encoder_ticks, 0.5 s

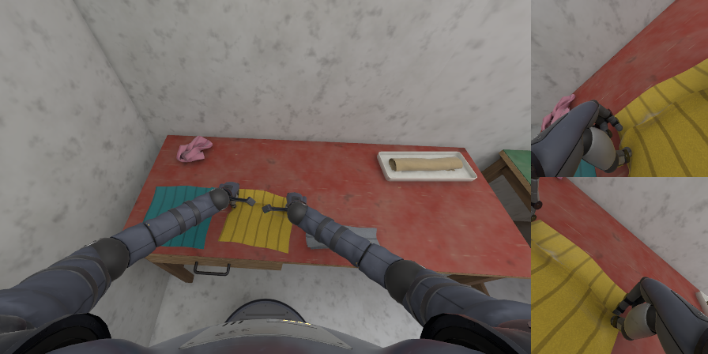R joints 22 17 -57 73 -8 -54 68, 522 -99 815, 1 0 -100, 99 -11 1, 0, tips 15 38 124, 17 51 125, 7 45 63, -10 43 56, -22 42 51. L joints 31 23 -65 70 7 -43 57, 560 124 831, 2 0 -100, -99 11 -2, 18, tips 15 -24 124, 15 -70 125, 6 -43 74, -10 -40 66, -21 -40 60. Torso joints 904. Base. Head 0 54. Camera 123 0 1607, 58 0 -81, 0 -100 0
2300,2238,1399,2875,1962,1436,2823,0,15,38,124,17,51,125,7,45,63,-10,43,56,-22,42,51,2404,2312,1310,2848,2131,1555,2697,18,15,-24,124,15,-70,125,6,-43,74,-10,-40,66,-21,-40,60,904,0,0,2048,2048,2666

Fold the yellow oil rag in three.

2300,2237,1399,2874,1962,1436,2824,0,21,75,105,25,16,103,7,45,63,-11,44,55,-21,42,51,2400,2295,1310,2809,2119,1581,2699,19,15,-23,124,15,-70,125,6,-44,75,-10,-40,67,-21,-39,60,904,0,0,2048,2047,2666
